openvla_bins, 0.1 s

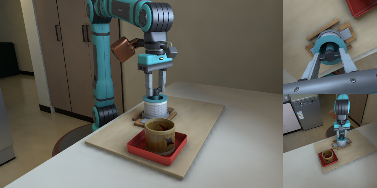R 46 -12 683, 2 95 32, -75 23 -62, 45. Camera 321, -2 -95 -32

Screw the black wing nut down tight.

128 128 128 128 128 128 129
